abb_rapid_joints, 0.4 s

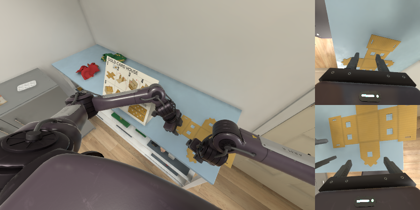R joints 67 33 -91 122 -84 -42 11, 371 -65 885, 31 6 -95, -23 -96 -14, 98. L joints 48 41 -64 106 -68 -25 44, 449 58 873, 16 -37 -91, 98 0 18, 50. Torso joints 766. Base. Camera 124 32 1471, 56 26 -78, 42 -91 0
T_ROB_R: MoveAbsJ [67.4,32.6,-91.0,122.2,-84.1,-41.5,11.4], vmax, fine, tool0;
T_ROB_R: g_MoveTo 98.0;
T_ROB_L: MoveAbsJ [47.8,41.1,-63.9,106.0,-68.5,-24.8,44.4], vmax, fine, tool0;
T_ROB_L: g_MoveTo 50.1;
Set_torso [765.9];
Set_base [0.0,0.0,0.0];

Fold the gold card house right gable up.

T_ROB_R: MoveAbsJ [69.4,31.4,-93.8,116.4,-80.2,-34.1,6.3], vmax, fine, tool0;
T_ROB_L: MoveAbsJ [47.8,41.1,-64.0,105.7,-68.3,-24.8,44.0], vmax, fine, tool0;
Set_torso [766.8];
Set_base [0.1,0.0,0.0];
